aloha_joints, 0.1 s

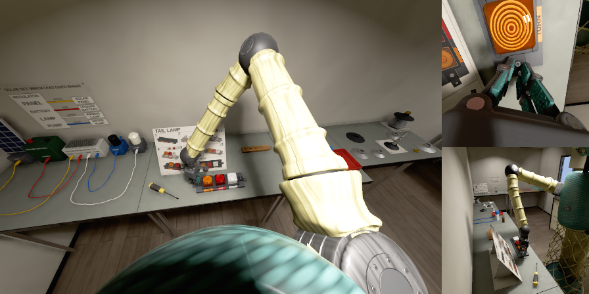R joints 113 13 31 115 -86 -33 38, 606 -63 45, 0 -1 -100, -75 66 -1, 16. Torso joints 807. Base. Head -22 46. Camera 125 -30 807, 64 -26 -72, -37 -93 0
[1.976, 0.233, 0.533, 2.000, -1.509, -0.583, 0.666, 0.14, 0.807, 0.000, 0.000, 0.000, -0.383, 0.804]

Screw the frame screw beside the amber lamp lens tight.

[1.970, 0.235, 0.543, 2.015, -1.541, -0.590, 0.235, 0.14, 0.808, 0.000, 0.000, 0.000, -0.382, 0.804]
